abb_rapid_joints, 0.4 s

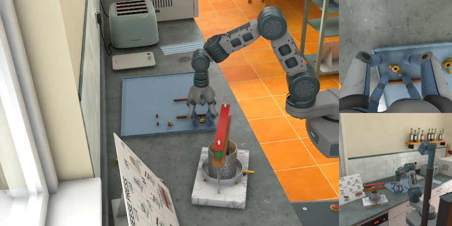R joints -12 18 21 106 0 53 39, 600 -6 936, 1 0 -100, 70 -71 1, 56, tips 0 -37 157, 37 0 157, 0 37 158, -37 0 157. Torso joints 596. Base. Camera 664 1515 1927, 4 -85 -53, -100 -1 -6
MoveAbsJ [-12.1,18.3,20.8,105.9,0.1,52.9,39.2], vmax, fine, tool0;
g_MoveTo 55.7;
Set_thumb [0.0,-37.2,157.4];
Set_index [37.4,0.0,157.4];
Set_middle [0.0,37.4,157.7];
Set_ring [-37.4,0.0,157.3];
Set_torso [595.9];
Set_base [0.0,0.0,0.0];

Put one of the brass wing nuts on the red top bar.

g_MoveTo 39.9;
Set_thumb [0.0,-28.7,157.5];
Set_index [29.3,0.0,157.4];
Set_middle [0.0,27.7,157.7];
Set_ring [-29.3,0.0,157.3];
